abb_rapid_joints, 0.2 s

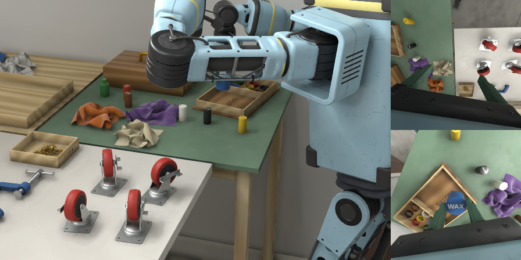R joints 76 6 -67 65 63 -98 65, 525 -29 980, 0 1 -100, 22 98 1, 44. L joints 101 66 -76 123 93 -101 71, 373 312 1154, 14 3 -99, -24 97 -1, 110. Torso joints 520. Base. Camera -774 1424 1748, 63 -64 -44, -71 -70 1
T_ROB_R: MoveAbsJ [76.4,5.9,-67.2,64.8,63.0,-98.3,65.4], vmax, fine, tool0;
T_ROB_R: g_MoveTo 44.5;
T_ROB_L: MoveAbsJ [101.0,65.9,-76.1,122.8,93.5,-101.0,70.7], vmax, fine, tool0;
T_ROB_L: g_MoveTo 110.0;
Set_torso [519.9];
Set_base [0.0,0.0,0.0];

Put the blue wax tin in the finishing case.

T_ROB_R: MoveAbsJ [77.1,8.7,-65.7,61.1,62.7,-97.6,62.9], vmax, fine, tool0;
T_ROB_R: g_MoveTo 36.0;
Set_base [-0.2,0.1,0.0];
